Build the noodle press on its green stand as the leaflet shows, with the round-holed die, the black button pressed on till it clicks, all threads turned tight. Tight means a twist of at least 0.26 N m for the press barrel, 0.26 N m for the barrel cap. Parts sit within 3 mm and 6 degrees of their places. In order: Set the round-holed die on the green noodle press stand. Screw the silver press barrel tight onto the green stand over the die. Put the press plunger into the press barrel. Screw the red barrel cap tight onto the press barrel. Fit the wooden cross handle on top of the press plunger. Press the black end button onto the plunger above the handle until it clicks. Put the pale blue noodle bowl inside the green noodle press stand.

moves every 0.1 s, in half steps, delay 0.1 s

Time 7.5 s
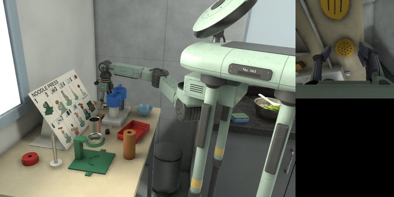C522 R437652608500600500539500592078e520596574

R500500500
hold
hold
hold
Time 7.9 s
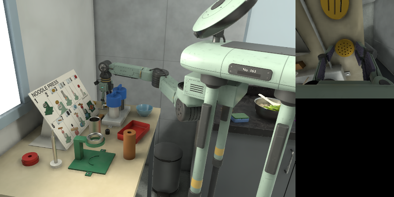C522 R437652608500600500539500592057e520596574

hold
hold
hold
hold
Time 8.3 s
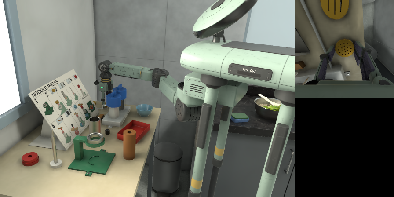C522 R437652608500600500539500592055e520596574

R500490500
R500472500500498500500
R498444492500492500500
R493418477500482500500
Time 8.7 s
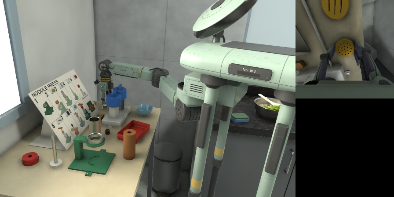C522 R437650608500600500539500592055e520595574

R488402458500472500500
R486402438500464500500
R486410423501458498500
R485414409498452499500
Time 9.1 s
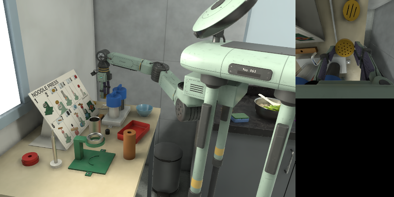C522 R435634602500600500525500597055e520586572

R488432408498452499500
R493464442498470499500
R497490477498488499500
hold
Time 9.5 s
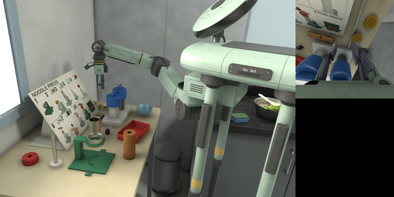C522 R432617583500600501490499600046e519578570

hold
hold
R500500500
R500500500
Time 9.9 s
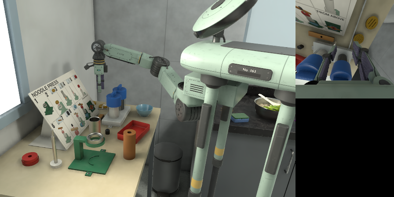C522 R432617583500600500490500599046e519579570

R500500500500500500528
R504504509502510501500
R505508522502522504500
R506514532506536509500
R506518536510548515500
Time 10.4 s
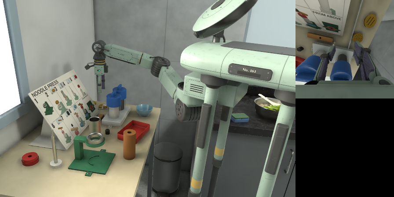C522 R433618584499600501495499600054e520579571

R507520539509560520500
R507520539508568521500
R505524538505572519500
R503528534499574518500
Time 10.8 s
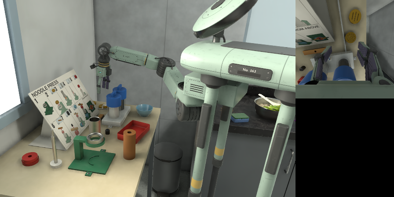C522 R434622593489599510538495592074e528580574

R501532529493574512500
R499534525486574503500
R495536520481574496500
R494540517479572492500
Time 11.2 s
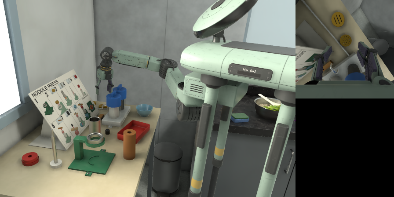C522 R434629600487598512580503560074e530583575

R491542511480566490500
R491542506486556489500
R495534501491542492500
R497526501496526495500
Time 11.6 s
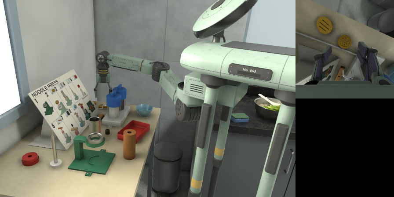C522 R433637602498600502599502515074e519587572

R499514502498514499500
hold
hold
hold
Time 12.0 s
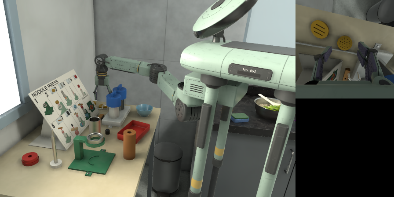C522 R432641602500600500600500502074e517588572

R500514500
R500530500
R500544500
R500546500
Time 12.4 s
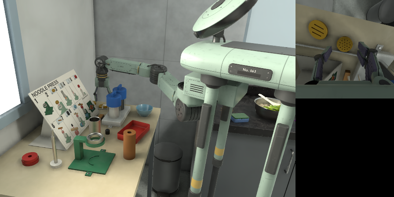C522 R432645602500600500600500502074e517590572

R499538497
R498524499
R500512500
hold
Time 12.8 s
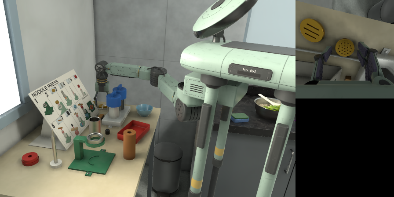C522 R432652602500600500600500502074e518594573

hold
R500500500500500500472
hold
hold
hold
